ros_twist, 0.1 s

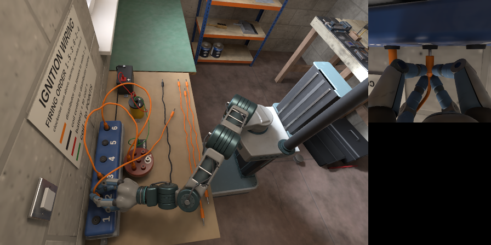R 829 299 986, 95 -19 -26, 32 66 68, 11, tips 0 -19 156, 19 0 155, 0 11 158, -14 0 158. Base. Camera 638 479 1715, -20 -53 -83, -98 15 14

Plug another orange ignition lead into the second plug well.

twist: {linear: {x: -0.001, y: -0.004, z: -0.010}, angular: {x: 0.00, y: 0.00, z: 0.00}}
gripper: {position: 0.000}
thumb: {thumb_x: 0.000, thumb_y: -0.031, thumb_z: 0.023}
index: {index_x: 0.052, index_y: 0.000, index_z: 0.051}
middle: {middle_x: 0.000, middle_y: 0.053, middle_z: 0.065}
ring: {ring_x: -0.047, ring_y: 0.000, ring_z: 0.060}
cmd_vel: {linear: {x: 0.000, y: 0.000}, angular: {z: 0.00}}
